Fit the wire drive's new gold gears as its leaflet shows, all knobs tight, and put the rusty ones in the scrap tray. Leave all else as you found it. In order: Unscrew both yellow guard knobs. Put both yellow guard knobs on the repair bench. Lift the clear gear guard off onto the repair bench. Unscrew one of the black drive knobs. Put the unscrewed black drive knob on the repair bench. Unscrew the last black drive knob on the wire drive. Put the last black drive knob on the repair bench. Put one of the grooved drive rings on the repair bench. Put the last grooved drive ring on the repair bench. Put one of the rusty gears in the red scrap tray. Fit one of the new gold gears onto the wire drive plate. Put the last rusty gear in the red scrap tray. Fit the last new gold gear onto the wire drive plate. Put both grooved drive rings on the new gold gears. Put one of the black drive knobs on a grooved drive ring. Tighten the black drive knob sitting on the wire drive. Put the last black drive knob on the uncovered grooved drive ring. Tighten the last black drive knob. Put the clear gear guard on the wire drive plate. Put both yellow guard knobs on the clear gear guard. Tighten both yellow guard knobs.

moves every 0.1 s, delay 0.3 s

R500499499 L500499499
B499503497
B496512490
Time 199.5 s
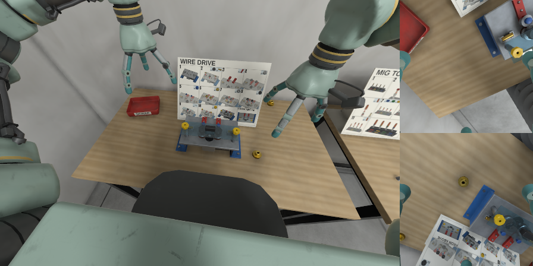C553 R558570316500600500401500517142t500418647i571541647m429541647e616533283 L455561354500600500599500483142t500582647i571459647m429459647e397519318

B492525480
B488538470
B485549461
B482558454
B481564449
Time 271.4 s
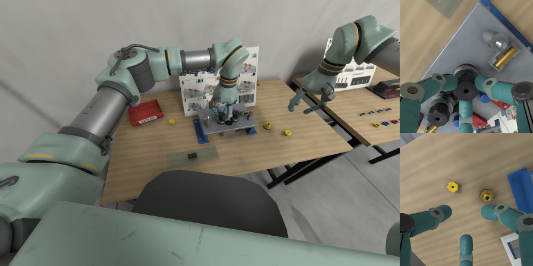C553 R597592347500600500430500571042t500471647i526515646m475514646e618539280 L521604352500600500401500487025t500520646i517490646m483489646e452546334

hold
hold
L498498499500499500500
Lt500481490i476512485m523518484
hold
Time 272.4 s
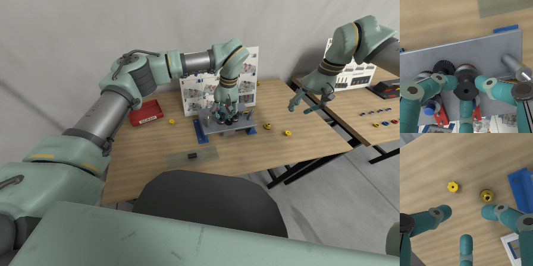C553 R597592347500600500430500571042t500471647i526515646m475514646e618539280 L521604352500600500413500451026t500521646i518489646m482489646e453548334

L499498499500570500500t500505500i504499500m496498500
L499498498500575500500i505498500m496498500
L499497499500577500500
L499498498500578500500m498499500
L499498499500578500500t500501500
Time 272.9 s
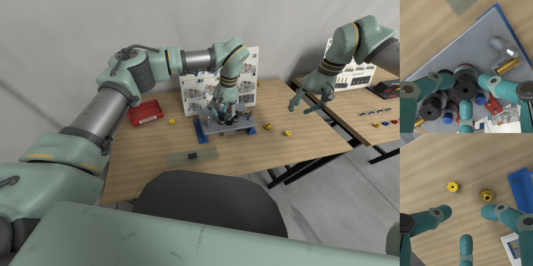C553 R597592347500600500430500571042t500471647i526515646m475514646e619539280 L521603352500600500401500516036t500527646i523487646m478487646e453544333

L499498499500578499500
L499498499500578499500
L499498499500577499500
L498499498500577500500
L499498499500577500500e505496499
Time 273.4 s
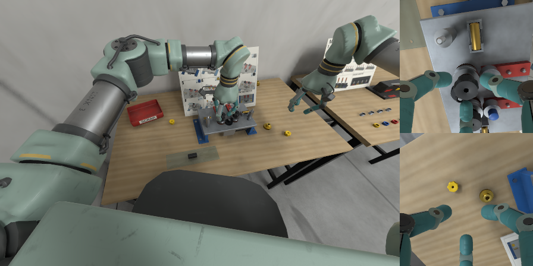C553 R597592347500600500430500571042t500471647i526515646m475514646e619539280 L521603352500600500465500594041t500528646i525486646m476486646e453538333

L499499499500578500500
L499499499500578500500
L499499499500578500500
L498498499500578500500
L499498498500577499500
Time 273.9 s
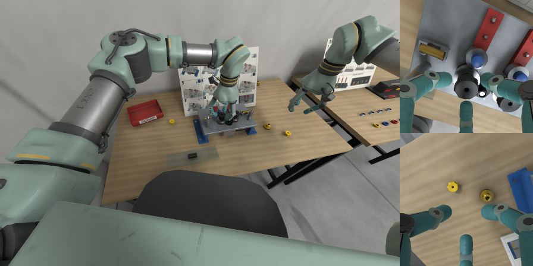C553 R597592347500600500430500571042t500471647i526515646m475514646e619539280 L521603352499600500571501570041t500528646i525486646m476486646e454536332

L498499499500577499500
L499499499500577499500
L498499499500578500500
L499498499500578500500
L499498499500578500500
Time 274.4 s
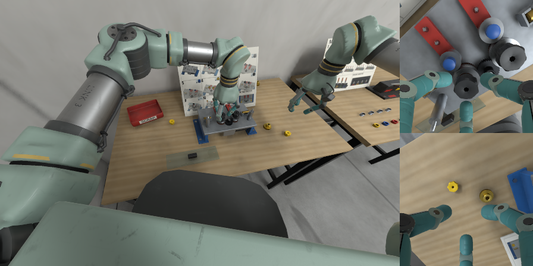C553 R597592347500600500430500571042t500471647i526515646m475514646e619539280 L521603352500600500599500484041t500528646i525486646m476486646e454532332

L499498499500577500500
L499499499500565500500
L499499499500543500500
hold
hold
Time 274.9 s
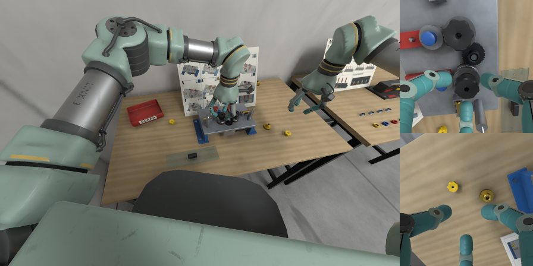C553 R597592347500600500430500571042t500471647i526515646m475514646e619539280 L521603352500600500537500407041t500528646i525486646m476486646e455530331

hold
hold
L499500498500500499500t500497500i497502500m503502500
Li496502500
L498501498t500496500m503502500
L498500499t500496500i496502500m504502500
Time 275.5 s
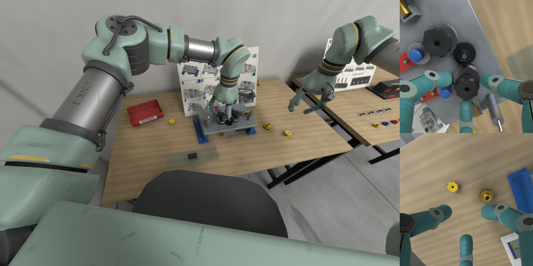C553 R597592347500600500430500571042t500471647i526515646m475514646e619539280 L521603352500600500519500402038t500527646i524486646m477486646e455529331

Li496502500m504502500
L499499499500496500500t500496500
L499499499500477500500t500497499i495503498m505503498
L499499499500454500500t500487494i483510491m517510491
L499499499500435500500t500478488i472516481m528517481
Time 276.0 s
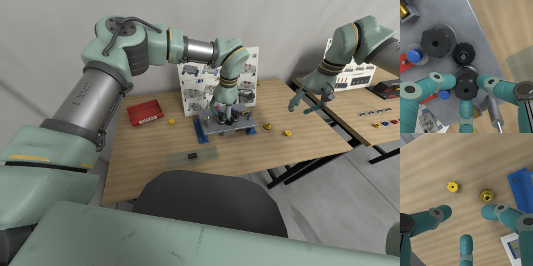C553 R597592347500600500430500571042t500471647i526515646m475514646e619539280 L521604352500600500520500402029t500523646i520489647m481489647e455530331

L499498499500426500500t500477487i470516479m529518479
L499498499501423500500i471515480
L499497499501422500500e501510502
L499497499501422500500
L498497499500422500500
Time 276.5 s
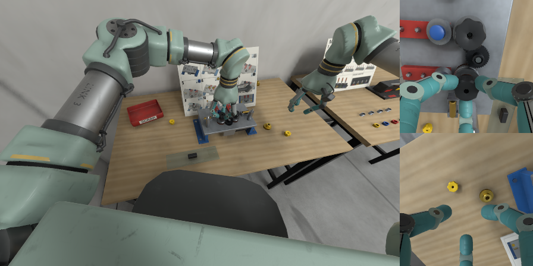C553 R597592347500600500430500571042t500471647i526515646m475514646e619539280 L521604352500600500588500452025t500520645i518491645m483489645e455531331

L498497499500422500500
L498497499500422500500
L499497499501423500500
L498497499501423500500
L498497499501423500500i471514481m528519479
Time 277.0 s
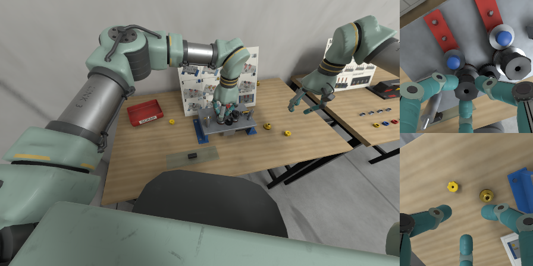C553 R597592347500600500430500571042t500471647i526515646m475514646e618539280 L521604352499600500585501552024t500520645i518491645m483489645e454534332

L498497499500422500500
L499497499500422500500
L499497499500422500500
L499497499500422500500
L499497499500422500500e500515501
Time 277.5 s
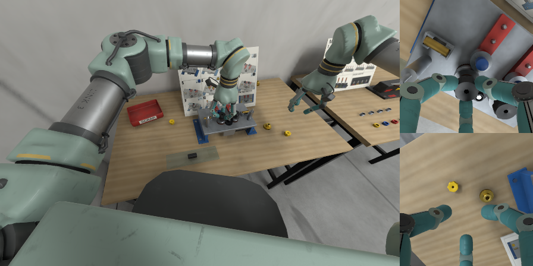C553 R597592347500600500430500571042t500471647i526515646m475514646e618539280 L521604352499600500498500600024t500520645i517490645m482489645e453537333

L499497499500422500500
L499497499500422500500
L498497499500422500500
L498497499500422500500
L498497499500423500500
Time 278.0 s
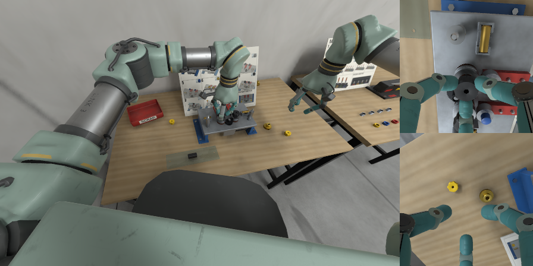C553 R597592347500600500430500571042t500471647i526515646m475514646e618539280 L521603352500600499418500557024t500520645i517490645m482489645e453542333

L498497499500426500500
L498497499500446500500
L499497499500468500500
hold
Lm528520479
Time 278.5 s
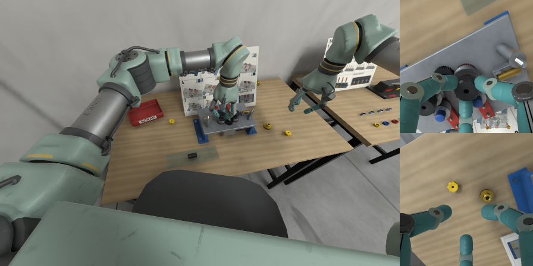C553 R597591347500600500430500571042t500471647i526515646m475514646e618539280 L521603352500600499408500461024t500520645i517490645m482489645e452547334

hold
hold
Lt500488495i484507492m515511491
L498497499500504500500t500499500i499500500m501500500
L498497499500524500500t500501500i501499500m499499500
L498497499500546500500t500502500i502499500m498498500
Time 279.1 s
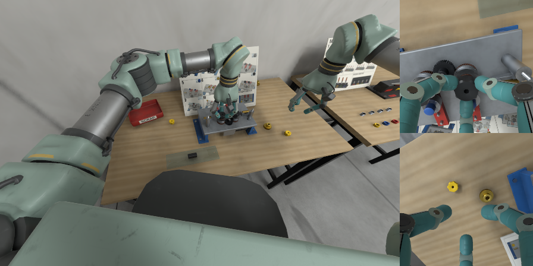C553 R597591347500600500430500571042t500471647i526515646m475514646e618539280 L521603352500600499413500451025t500521645i518490645m482490646e453548334

L499498499500565500500t500503499i503499499m498498499
L499499499500573500500t500505500i505498500m496497500
L499499499500576500500t500505500i506498500m495498500
L499499498500577500500t500504501i504498501m496498501
L499498499500578500500
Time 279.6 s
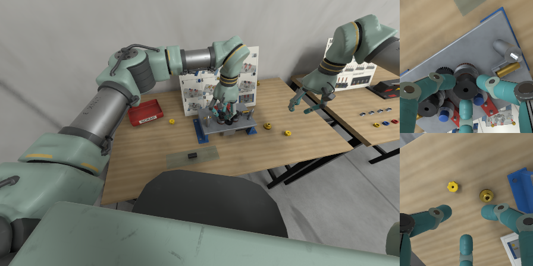C553 R597591347500600500430500571042t500471647i526515646m475514646e618539280 L521603352500600499400500506033t500525645i521488646m479487645e453544333

L499498498500578500500
L499498499500578500500
L499498498500578500500t500501500
L499499499500578500500
L498498499500578500500
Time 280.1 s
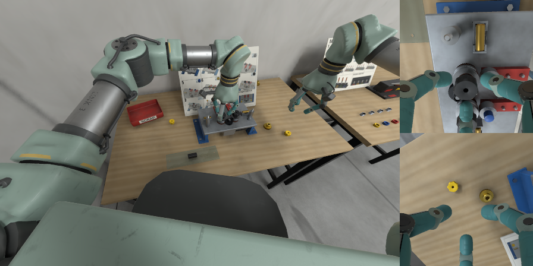C553 R597591347500600500430500571042t500471647i526515646m475514646e618539280 L521603352499600500455500589042t500529646i525486646m475485646e454538333

L498499499500577500500
L498499499500577499500
L499499498500577500500
L499499499500578500500e503499500
L499498499500578500500
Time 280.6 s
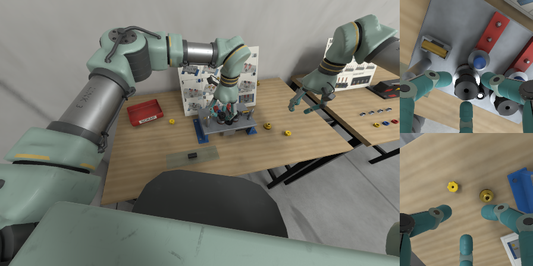C553 R597591347500600500430500571042t500471647i526515646m475514646e618539280 L521603352500600500563500577042t500529646i525486646m475485646e454534332

L499498499500578500500
L498499499500577500500
L498499499500577500500
L498499499500577500500
L499498499500578500500
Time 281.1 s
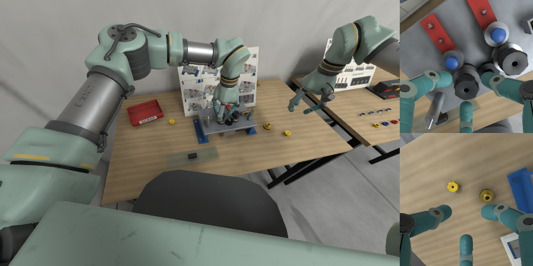C553 R597592347500600500430500571042t500471647i526515646m475514646e619539280 L521604352500600501599500484042t500529646i525486646m475485646e454533332

L499498499500578500500
L499498499500574500500
L499498499500554500500
L499499499500531500500
hold
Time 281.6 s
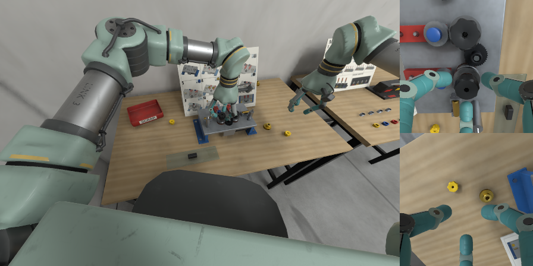C553 R597592347500600500430500571042t500471647i526515646m475514646e619539280 L521603352500600501545500411042t500529646i525486646m475485646e455530331

hold
L499499499500501500500
hold
hold
hold
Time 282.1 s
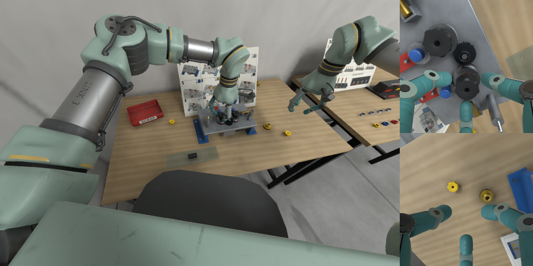C553 R597592347500600500430500571042t500471647i526515646m475514646e619539280 L521603352500600500519500402042t500529646i525486646m475485646e455530331

L498499499t500493500i496502500m504502500
L498500499499500500500t500491500
Lt500496500i496502500m504502500
Lt500496500i496502500m504503500
Lt500501500i496502500m504503500
L499499498500496500500i499500500m500501500
L499499499500477500500t500493497i491505496m508505496
L499499498500454500500t500482492i480512488m520512488
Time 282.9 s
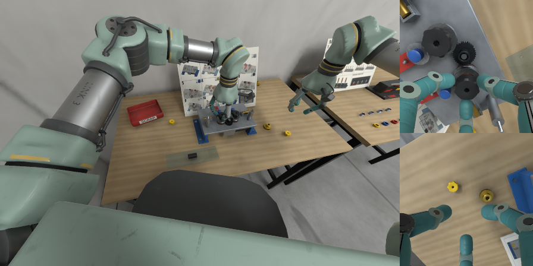C553 R597592347500600500430500571042t500471647i526515646m475514646e619540280 L521604352500600499519499402030t500523646i520488647m480489647e455530331

L499499499500435500500t500474486i470517478m530517478
L498498499501426500500t500476487i471516479m529517479
L498498499501423500500m528517480
L498497499501422500500i471515481
L498497499500422500500e500510502
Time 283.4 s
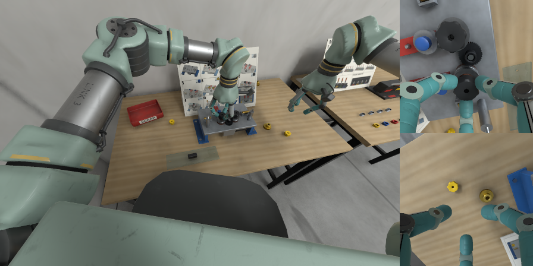C553 R597592347500600500430500571042t500471647i526515646m475514646e619539280 L521604352500600499569499427024t500520645i518491645m483490645e455531331

L498497499500422500500
L498497499500422500500
L498497499500422500500
L498497499500422500500
L498497499500423500500
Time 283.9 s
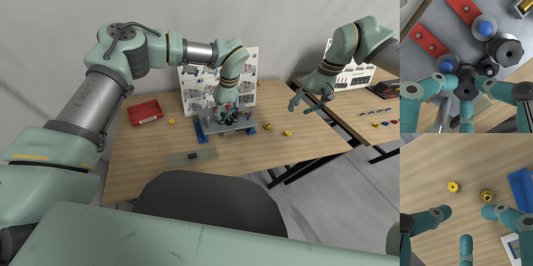C553 R597592347500600500430500571042t500471647i526515646m475514646e618539280 L521604352500600500597500523024t500520645i518491645m482490645e454534332

L498497499500423500500
L498497499500422500500
L498497499500422500500
L498497499500422501500i471514481m529516481
L498497499500422501500
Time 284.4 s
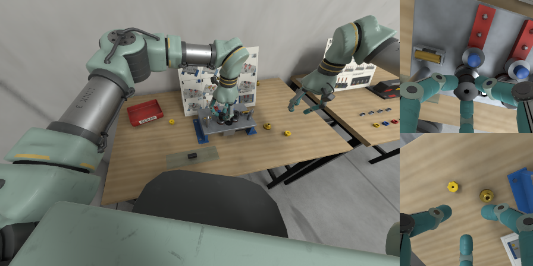C553 R597592347500600500430500571042t500471647i526515646m475514646e618539280 L521604352500600500539500592024t500520645i518490645m482490645e453536333

L498497499500422500500e504514502
L498497499500422500500
L498498499500422500500
L499498499500422500500
L499498499500422500500
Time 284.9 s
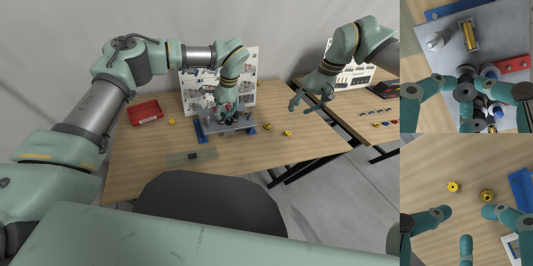C553 R597592347500600500430500571042t500471647i526515646m475514646e618539280 L521604352500600500439500579024t500519645i518489645m482489645e453541333

L499497499500423500500
L499497499500427500500
L499497499500446500500t500479488i470515480m529516479
L499497499500468500500
hold
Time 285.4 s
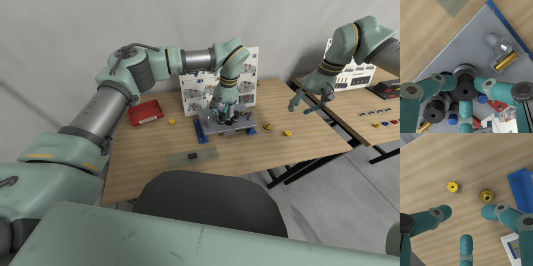C553 R597592347500600500430500571042t500471647i526515646m475514646e619539280 L521603352500600500403500477024t500519645i518489645m482489645e453546334

hold
hold
hold
R492498500 L499493498
R483497500 L497488499
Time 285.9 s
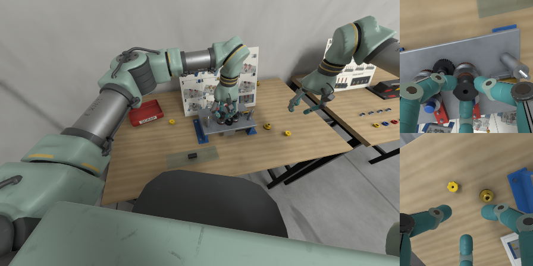C553 R597592347500600500430500571042t500471647i526515646m475514646e619540280 L521603352500600500413500451024t500519645i518489645m482489645e453547334

R467497502 L489484501500503500500
R452497503 L477484505500505500500
R440497505 L460487509500508500500
R432497506500499500500 L446492511500510500500
R430498506 L436500509500512500500
R429499506 L432506505500513500500
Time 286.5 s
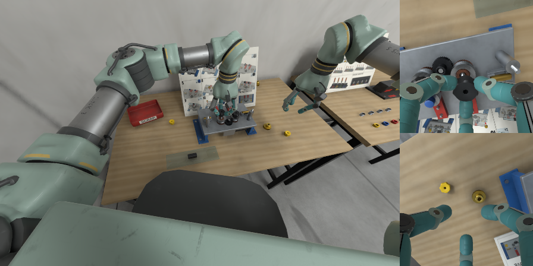C553 R587592349500600500430500571042t500471647i526515646m475514646e614540286 L517599353500600500411500454024t500519645i518489645m482489645e448543334

R429501505 L431513500500514500500
R430503505 L433520494500514500500m530515480
R433505505 L437529490500514500500
R438507505 L443537486500513500500
R449512504 L452545486500513500500
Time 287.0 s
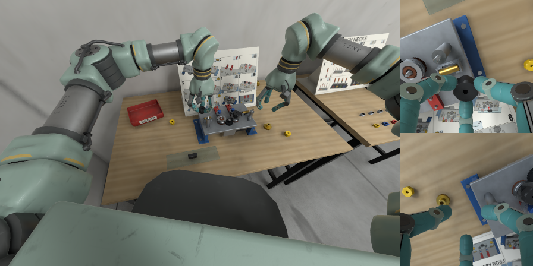C553 R558592353500600500429500571042t500471647i526515646m475514646e601540298 L491601357500600500404500471024t500519645i518489645m482489645e425544333

R461517502501499500500 L463550487500512500500
R477521501 L476549490500511501500
R489522500 L486545493500509501500
R498519499 L494535496500506501500
R500514498 L498526498
